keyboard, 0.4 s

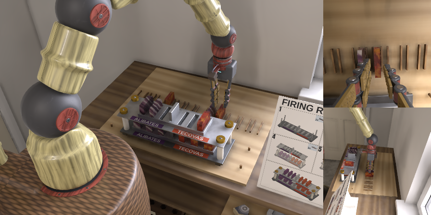R 156 858 1065, 0 100 0, 88 0 -48, 25. Base. Camera 956, -5 63 77, 100 8 0

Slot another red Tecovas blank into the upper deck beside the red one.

> d1 f1 w1
